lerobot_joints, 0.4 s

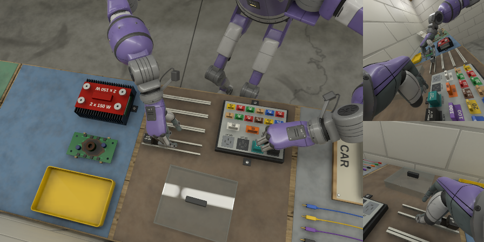R joints 124 27 -90 84 -98 44 -130, 631 44 77, -10 43 -90, 95 32 5, 23, tips 15 20 125, 15 73 125, 7 43 74, -10 40 66. L joints 124 81 -88 103 129 -47 -42, 519 269 103, 15 -32 -94, -61 72 -34, 0, tips 21 -43 81, 18 -45 123, 6 -43 74, -10 -40 66. Torso joints 324. Base. Camera 800 255 827, -27 -28 -92, -54 84 -9
{"right_j1.pos": 124.1, "right_j2.pos": 27.4, "right_j3.pos": -90.4, "right_j4.pos": 84.1, "right_j5.pos": -98.4, "right_j6.pos": 44.3, "right_j7.pos": -130.0, "right_grip.pos": 24, "right_thumb_x.pos": 14.6, "right_thumb_y.pos": 20.2, "right_thumb_z.pos": 124.5, "right_index_x.pos": 15.5, "right_index_y.pos": 73.2, "right_index_z.pos": 125.1, "right_middle_x.pos": 6.5, "right_middle_y.pos": 43.2, "right_middle_z.pos": 73.6, "right_ring_x.pos": -9.8, "right_ring_y.pos": 40.3, "right_ring_z.pos": 65.6, "left_j1.pos": 123.9, "left_j2.pos": 80.9, "left_j3.pos": -88.4, "left_j4.pos": 102.9, "left_j5.pos": 129.3, "left_j6.pos": -46.9, "left_j7.pos": -42.0, "left_grip.pos": 0, "left_thumb_x.pos": 21.2, "left_thumb_y.pos": -43.4, "left_thumb_z.pos": 80.5, "left_index_x.pos": 18.1, "left_index_y.pos": -44.6, "left_index_z.pos": 123.3, "left_middle_x.pos": 6.0, "left_middle_y.pos": -43.5, "left_middle_z.pos": 74.4, "left_ring_x.pos": -9.8, "left_ring_y.pos": -40.2, "left_ring_z.pos": 66.3, "t1.pos": 324.2, "forward.pos": 0.0, "left.pos": 0.0, "turn_left.pos": 0.0}

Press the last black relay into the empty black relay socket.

{"right_j1.pos": 120.0, "right_j2.pos": 32.8, "right_j3.pos": -86.1, "right_j4.pos": 75.0, "right_j5.pos": -87.4, "right_j6.pos": 44.8, "right_j7.pos": -150.9, "right_grip.pos": 24, "right_thumb_x.pos": 14.6, "right_thumb_y.pos": 20.0, "right_thumb_z.pos": 124.1, "right_index_x.pos": 15.5, "right_index_y.pos": 73.2, "right_index_z.pos": 125.1, "right_middle_x.pos": 6.5, "right_middle_y.pos": 43.2, "right_middle_z.pos": 74.2, "right_ring_x.pos": -9.8, "right_ring_y.pos": 40.3, "right_ring_z.pos": 65.0, "left_j1.pos": 123.7, "left_j2.pos": 79.7, "left_j3.pos": -88.3, "left_j4.pos": 103.3, "left_j5.pos": 128.2, "left_j6.pos": -45.9, "left_j7.pos": -40.4, "left_grip.pos": 0, "left_thumb_x.pos": 21.2, "left_thumb_y.pos": -44.1, "left_thumb_z.pos": 80.6, "left_index_x.pos": 17.9, "left_index_y.pos": -46.1, "left_index_z.pos": 123.5, "left_middle_x.pos": 5.7, "left_middle_y.pos": -43.4, "left_middle_z.pos": 73.8, "left_ring_x.pos": -9.8, "left_ring_y.pos": -40.2, "left_ring_z.pos": 66.2, "t1.pos": 324.1, "forward.pos": -0.2, "left.pos": 0.0, "turn_left.pos": 0.0}
